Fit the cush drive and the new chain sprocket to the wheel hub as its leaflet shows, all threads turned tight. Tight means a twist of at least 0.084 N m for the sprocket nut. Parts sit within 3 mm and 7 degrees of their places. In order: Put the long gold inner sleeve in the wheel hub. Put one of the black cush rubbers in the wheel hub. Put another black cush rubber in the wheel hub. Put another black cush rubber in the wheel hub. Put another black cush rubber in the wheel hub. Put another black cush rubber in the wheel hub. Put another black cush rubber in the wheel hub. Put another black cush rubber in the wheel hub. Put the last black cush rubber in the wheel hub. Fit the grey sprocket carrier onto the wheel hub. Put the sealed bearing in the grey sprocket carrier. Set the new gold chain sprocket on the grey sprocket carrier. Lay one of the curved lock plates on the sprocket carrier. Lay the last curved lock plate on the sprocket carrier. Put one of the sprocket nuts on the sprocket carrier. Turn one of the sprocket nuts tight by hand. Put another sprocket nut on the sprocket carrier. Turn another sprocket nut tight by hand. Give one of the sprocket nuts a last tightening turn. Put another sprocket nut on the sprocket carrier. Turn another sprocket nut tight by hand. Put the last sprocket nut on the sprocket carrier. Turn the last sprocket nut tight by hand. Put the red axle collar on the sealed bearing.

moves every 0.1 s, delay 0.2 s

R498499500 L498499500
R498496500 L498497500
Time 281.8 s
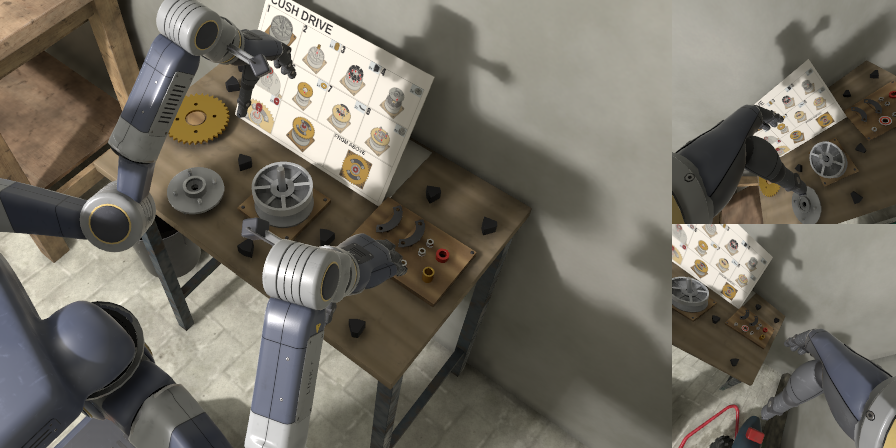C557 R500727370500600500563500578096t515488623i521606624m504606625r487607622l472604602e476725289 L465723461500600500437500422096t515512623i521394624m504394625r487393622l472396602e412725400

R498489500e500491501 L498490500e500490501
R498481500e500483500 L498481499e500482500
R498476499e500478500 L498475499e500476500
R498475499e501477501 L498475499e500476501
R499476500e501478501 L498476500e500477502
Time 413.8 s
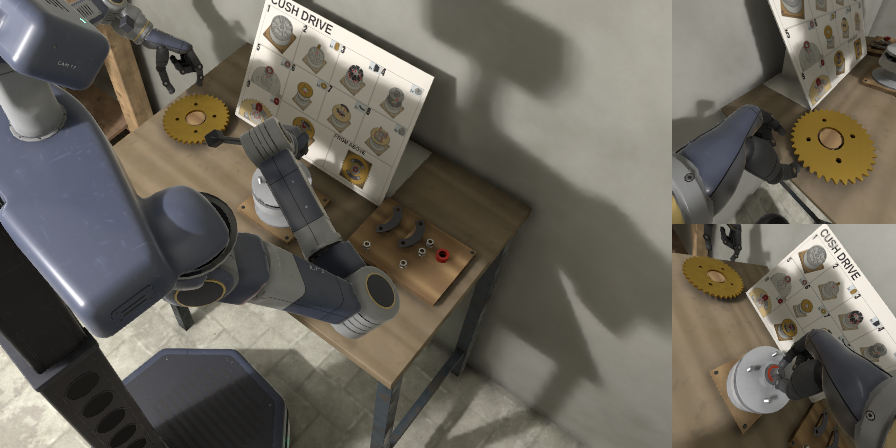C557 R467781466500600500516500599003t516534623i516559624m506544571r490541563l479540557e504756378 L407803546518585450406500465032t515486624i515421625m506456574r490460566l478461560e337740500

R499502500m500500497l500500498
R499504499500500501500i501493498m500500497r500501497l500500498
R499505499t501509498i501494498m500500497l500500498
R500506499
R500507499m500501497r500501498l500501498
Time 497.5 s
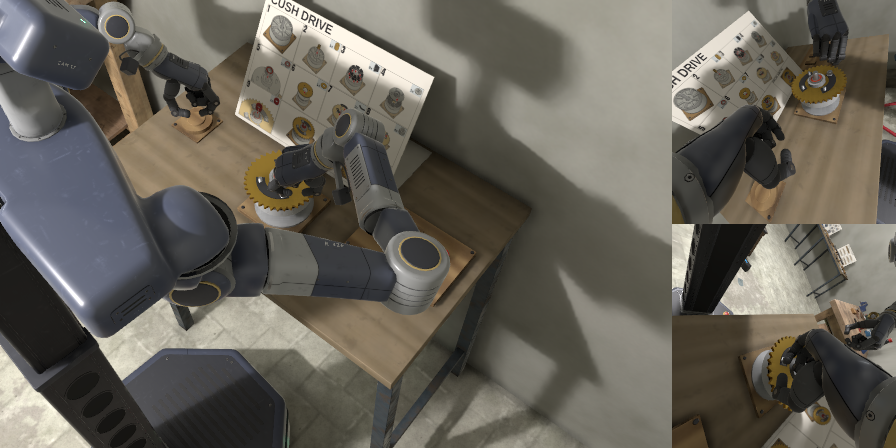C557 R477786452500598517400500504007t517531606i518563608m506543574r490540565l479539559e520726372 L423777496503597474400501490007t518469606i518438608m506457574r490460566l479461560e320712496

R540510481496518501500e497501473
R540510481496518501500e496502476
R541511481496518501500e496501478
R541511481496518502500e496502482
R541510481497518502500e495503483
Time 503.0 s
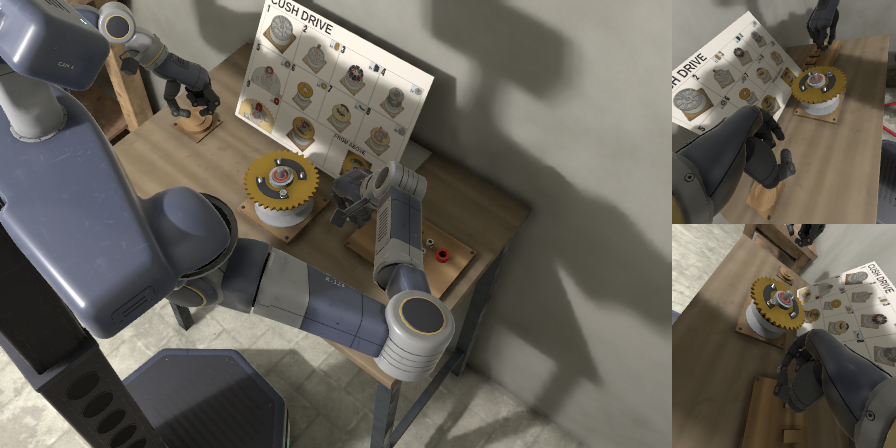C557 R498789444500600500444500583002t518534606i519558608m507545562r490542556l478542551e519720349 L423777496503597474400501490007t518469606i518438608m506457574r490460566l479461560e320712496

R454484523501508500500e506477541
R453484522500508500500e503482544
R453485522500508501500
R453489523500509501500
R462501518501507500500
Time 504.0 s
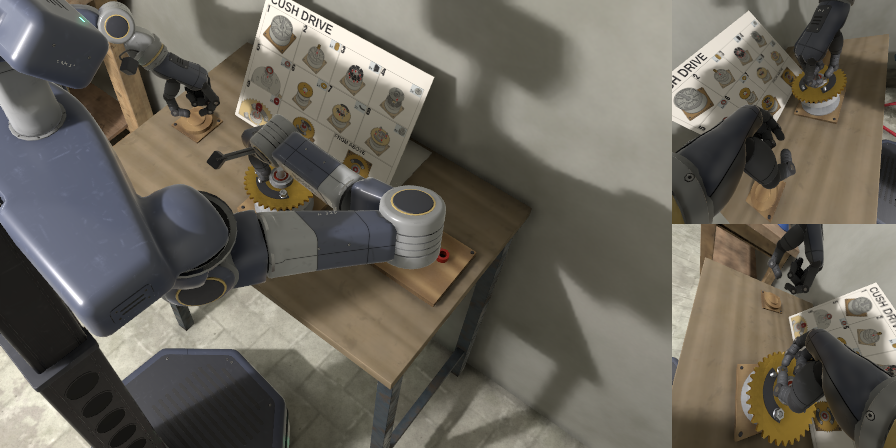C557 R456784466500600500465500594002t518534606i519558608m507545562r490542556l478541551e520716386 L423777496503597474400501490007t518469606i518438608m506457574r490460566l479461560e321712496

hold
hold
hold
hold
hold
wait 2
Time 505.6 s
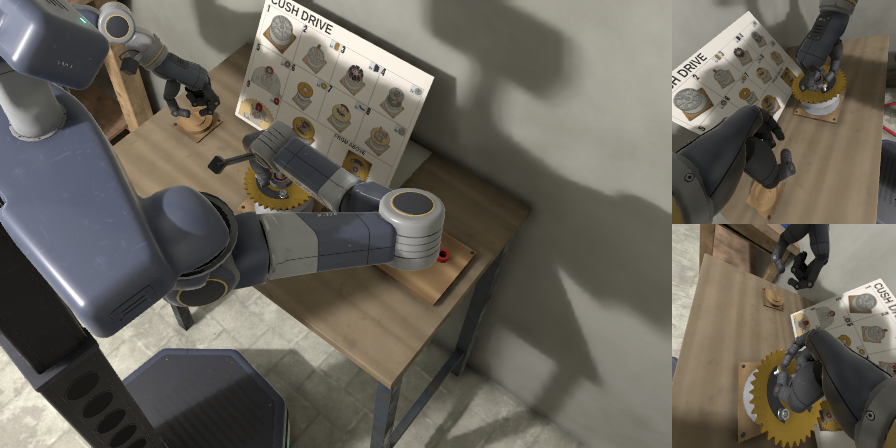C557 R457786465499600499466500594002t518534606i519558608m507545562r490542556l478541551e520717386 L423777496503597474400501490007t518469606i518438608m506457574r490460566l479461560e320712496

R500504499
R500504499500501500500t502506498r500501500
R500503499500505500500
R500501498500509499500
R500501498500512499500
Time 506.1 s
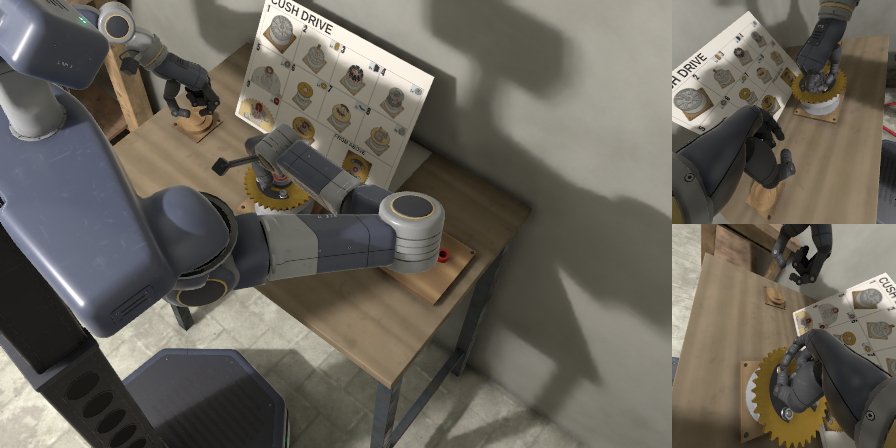C557 R457789465497600498466501594002t518534606i519558608m507545562r490542556l478541551e520718386 L423777496503597474400501490007t518469606i518438608m506457574r490460566l479461560e320712496

R500501498500513500500
R500501498500511500500
R500501498500509500500
hold
Re500499502
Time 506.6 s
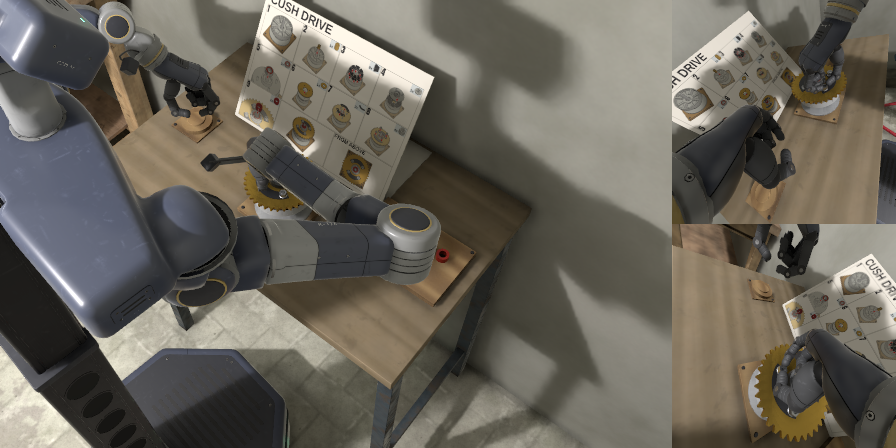C557 R457789465498600499485501599002t518534606i519558608m507545562r490543556l478541551e518725385 L423777496503597474400501490007t518469606i518438608m506457574r490460566l479461560e321712496

hold
hold
hold
hold
hold
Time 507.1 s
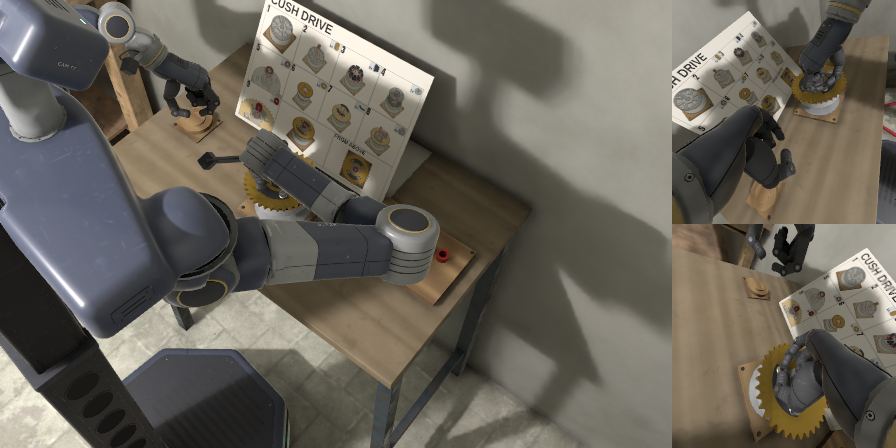C557 R457789465498600499490501599002t518534606i519558608m507545562r490543556l478541551e518726386 L423777496503597474400501490007t518469606i518438608m506457574r490460566l479461560e320712496

hold
hold
hold
hold
hold
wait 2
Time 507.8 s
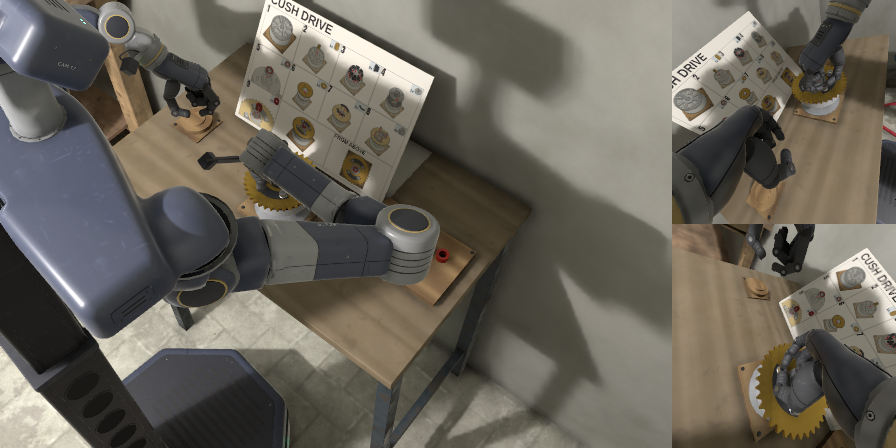C557 R457789465498600499490501599002t518534606i519558608m507545562r490543556l478541551e518726386 L423777496503597474400501490007t518469606i518438608m506457574r490460566l479461560e320712496

hold
hold
hold
hold
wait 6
Rt500504499i500495497
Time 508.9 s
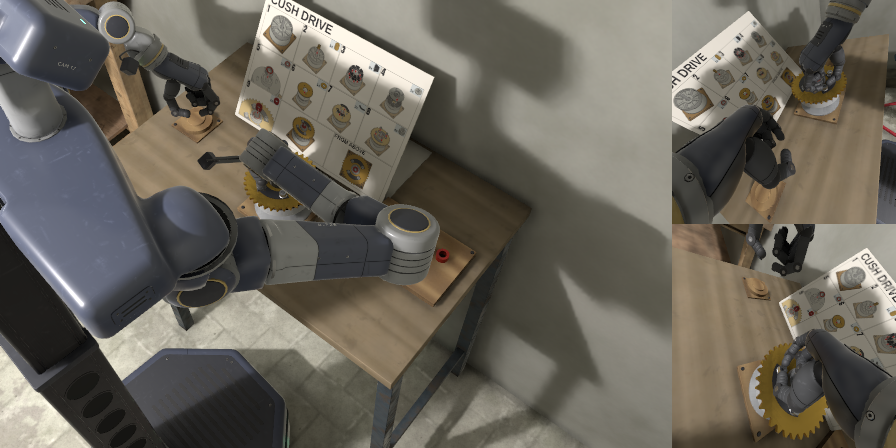C557 R457789465498600499490501599002t518534606i519558608m507545562r490543556l478541551e518726386 L423777496503597474400501490007t518469606i518438608m506457574r490460566l479461560e320712496

Rt500501499i500498499
Rt500499500i500501500
Rt500497501i500502500
Rt500495502i500503500
Rt500497501
R500499499t500500499i500502500
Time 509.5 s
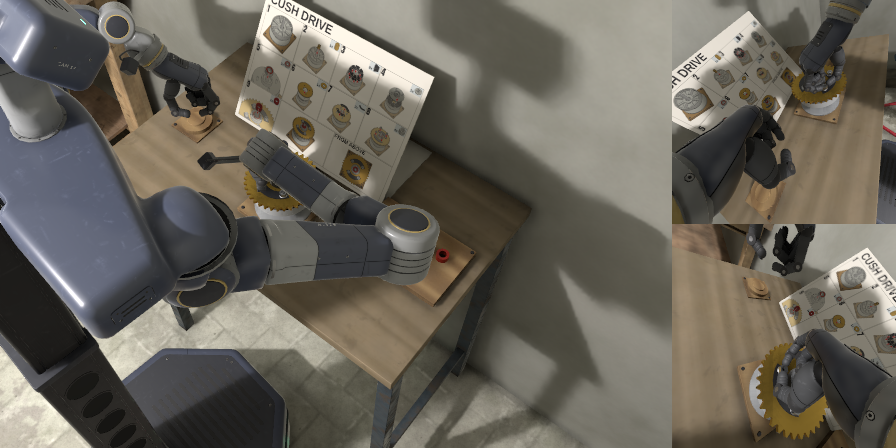C557 R457789465498600499490501599004t518533606i519559608m507545562r490543556l478541551e518726386 L423777496503597474400501490007t518469606i518438608m506457574r490460566l479461560e320712496

Ri500502500m500499505r500498503l501499504
R500499499501500498500m500498507r500497504l500499503
R499500498501500493500m500499508r500499505l501498506
R498501497502500488500i499500499m500500506r500500503l500499503
R498501497502500485500m500500505r500500502l500500503
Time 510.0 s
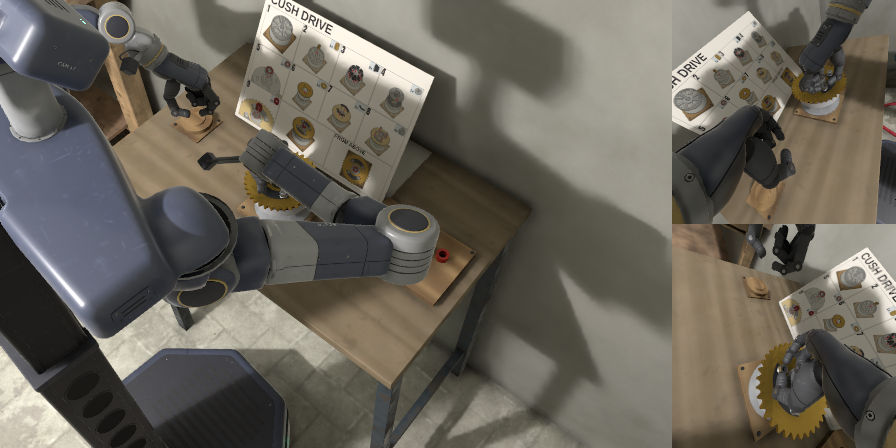C557 R457789465499600499490501599007t518531606i519562608m507544566r490541559l478540553e518726386 L423777496503597474400501490007t518469606i518438608m506457574r490460566l479461560e320712496

R500501497502500486500r500500502l500500502
R508500493502500492500r500500502
R514500493r500500502l501500502
R510500504i500499500r500500502e502493499
R498500516r500500502l501500501
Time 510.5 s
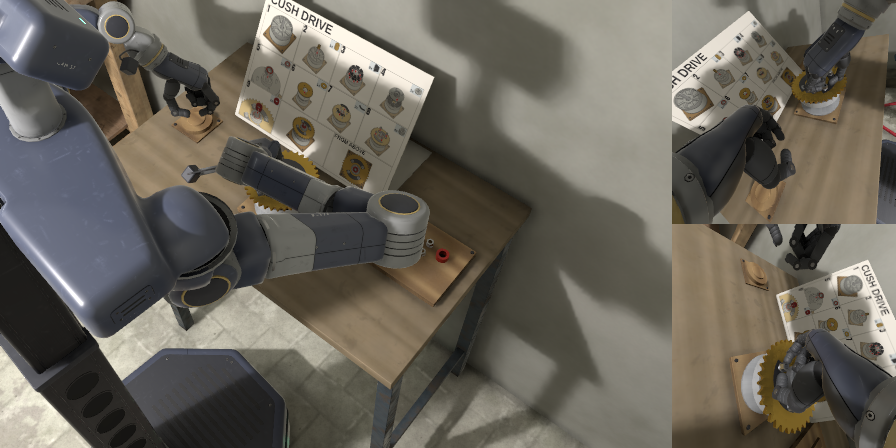C557 R459790464520598502490500599007t518531606i518563608m507543574r490541563l478539558e516727392 L423777496503597474400501490007t518469606i518438608m506457574r490460566l479461560e320712496

R482499517
R471499507r500499501
R477499491t502501500
R488498480e502501494
R513499483t505503498e509493480
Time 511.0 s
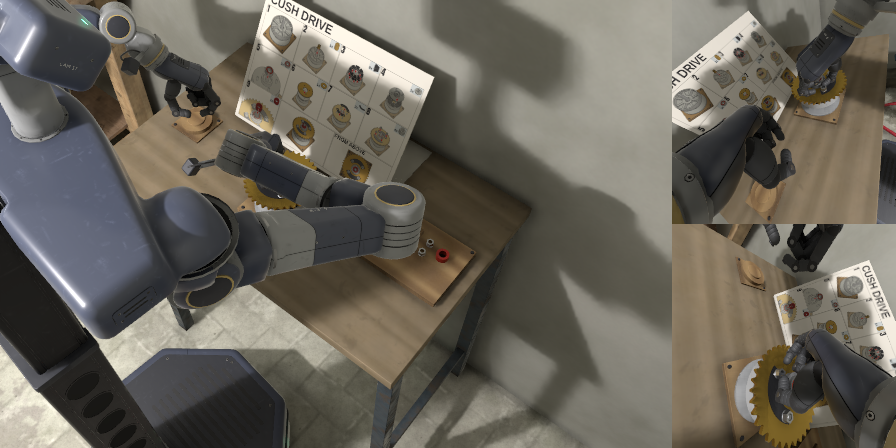C557 R457790468521598502491500600009t511529608i518563608m507543574r490541566l479539559e514727398 L424777496503597474400501490007t518469606i518438608m506457574r490460566l479461560e321712496

R526500492t501501499e512489475
R523501507
R508501517
R484499516
R470499506
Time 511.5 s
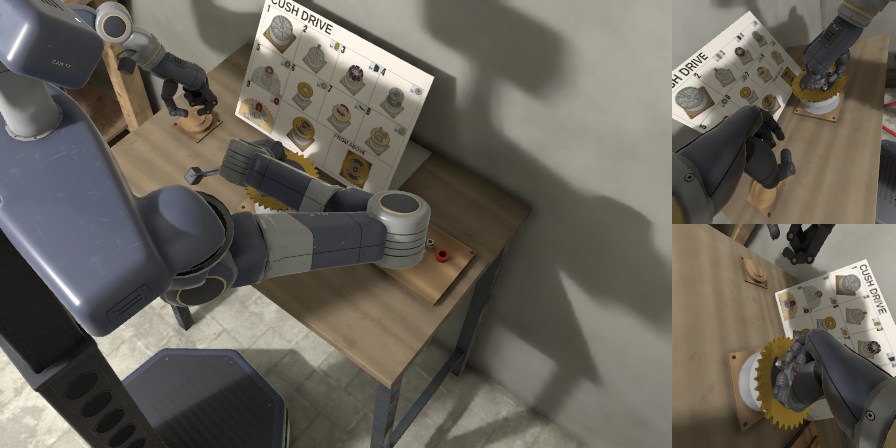C557 R460790465520598502490500599007t518532606i518563608m507543574r490540566l479539559e517725392 L422777496504597474401501490007t518469606i518438608m506457574r490460566l479461560e320712496

R476498490t502500500
R487498479t507502499e503500493
R510499483t507503498
R526500492t502501499
R523501507t500500499
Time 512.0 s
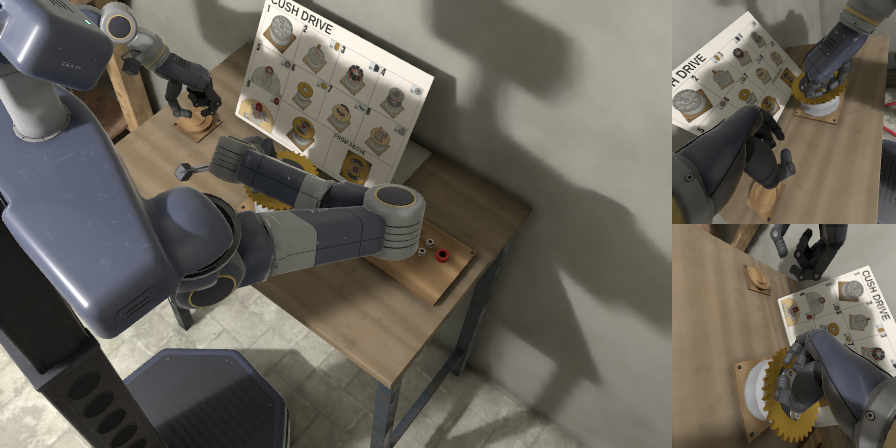C557 R454790464520598503490499599007t517531607i518563608m507543574r490540566l479539559e514727397 L424777496503597474400501490007t518469606i518438608m506457574r490460566l479461560e320712496

R511502517t499500500
R485500515e489503526
R471499506
R476498490t502501500
R487498479
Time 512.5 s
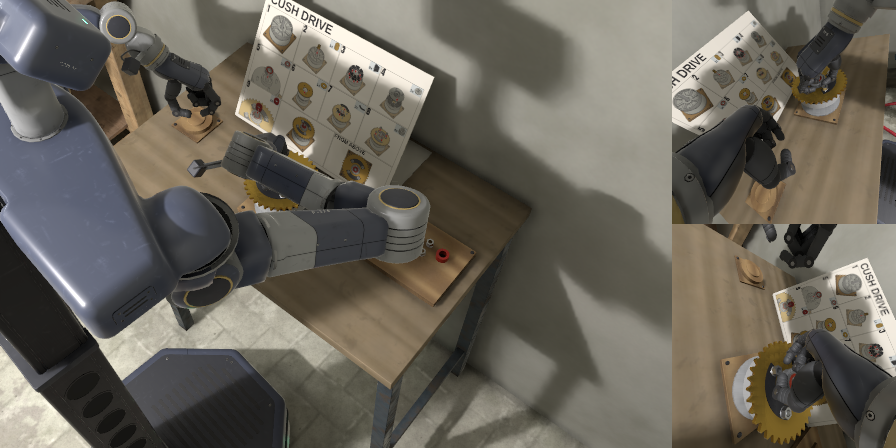C557 R459790468520598502490500600008t516530606i518563608m507543574r490540566l479539559e515725396 L424777496503597474400500490007t518469606i518438608m506457574r490460566l479461560e321712496

R512499483t506504498
R527500493t501501499e513488475
R523501508
R514501518
R485500515
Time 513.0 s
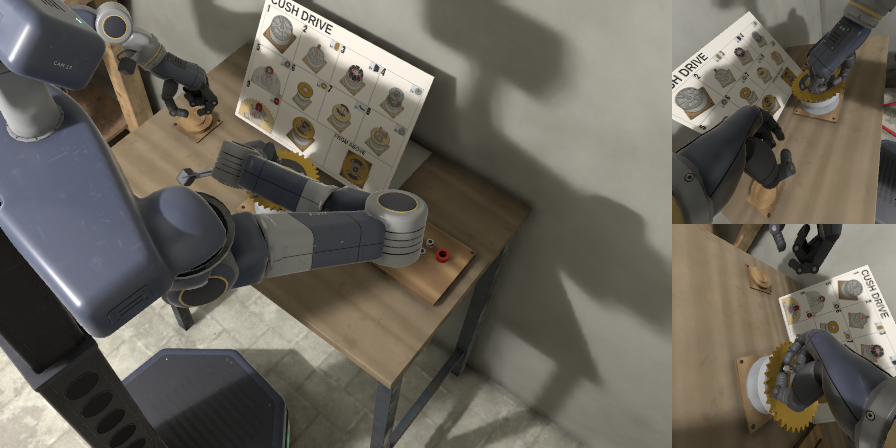C557 R456789463519598503488499599007t518532606i518565608m507543574r490540566l479539559e516725393 L422777496504597474401501490007t518469606i518438608m506457574r490460566l479461560e320712496

R471499505
R476498490e493505511
R487498479e502500494
R510499483t508503498e509495480
R526500492t502501500
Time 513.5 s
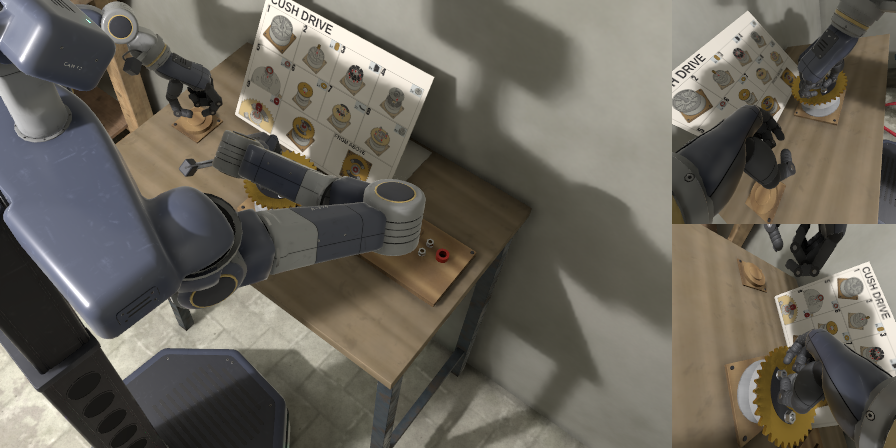C557 R455790467520598502490500599009t512529608i518563608m507543574r490540566l479539559e514726398 L424777496503597474400500490007t518469606i518438608m506457574r490460566l479461560e321712496

R523501507
R512502517t499500500
R485500516
R471499506e486506528
R476498490
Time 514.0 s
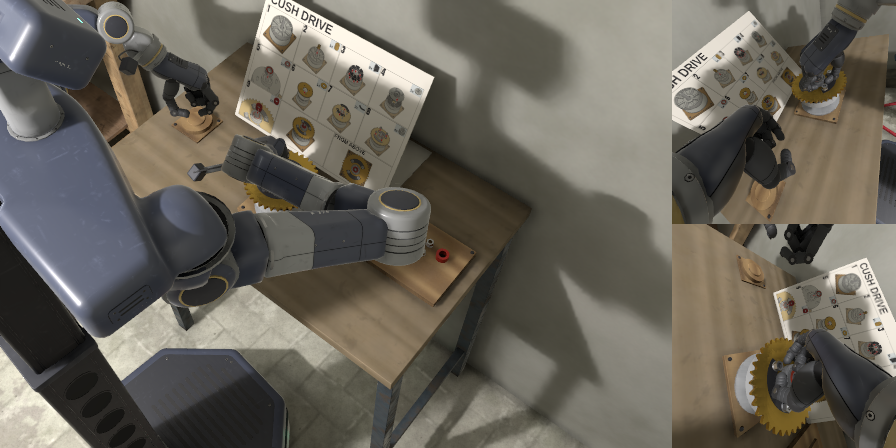C557 R461790467520598502490500599006t518532606i518563608m507543574r490540566l479539559e516724394 L423777496503597474400501490007t518469606i518438608m506457574r490460566l479461560e321712496

R487498479
R512498483t505503498
R527500492t501501500
R523501508
R511501517e497493512
